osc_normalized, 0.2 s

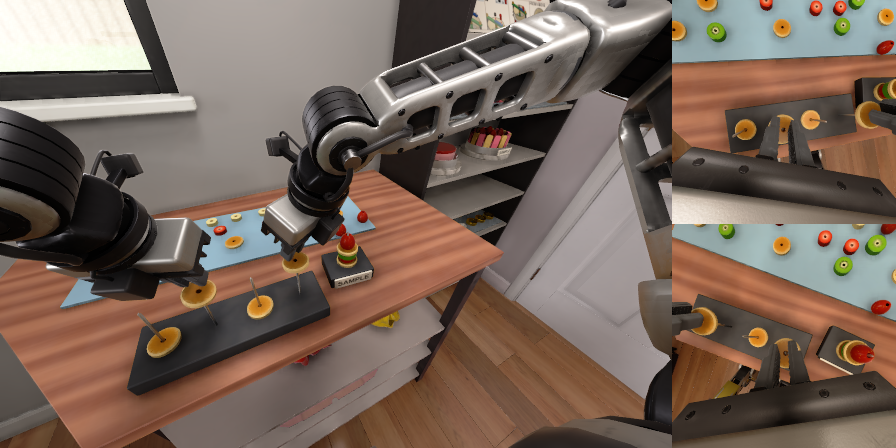R 395 -60 144, 34 25 -91, 59 -81 0, 13. L 385 84 145, 40 -12 -91, -28 -96 0, 13. Base. Camera 122 -31 388, 75 -28 -59, -35 -94 0

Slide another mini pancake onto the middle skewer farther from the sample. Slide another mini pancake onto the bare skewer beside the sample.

[-0.003, 0.001, -0.043, 0.000, 0.000, 0.000, 0.76, 0.001, 0.000, -0.044, 0.000, 0.000, 0.000, 0.76, 0.000, 0.000, 0.000]
